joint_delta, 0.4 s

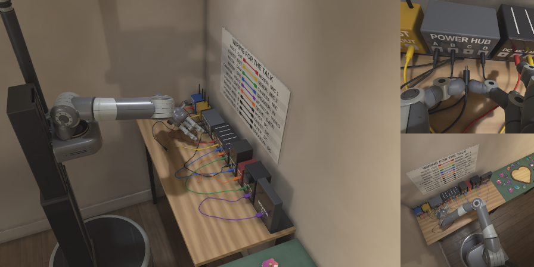R joints 21 89 58 106 58 -85 41, 680 208 71, 69 -8 -72, -1 -100 9, 4, tips 0 -16 158, 30 95 176, 0 12 161, -30 94 177. Torso joints 924. Base. Camera 155 -1349 1382, 26 72 -64, 94 -35 -1

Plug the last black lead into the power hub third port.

R468536488415479507511496t500517488i500500500m500474481r500499500 T501 B500500500
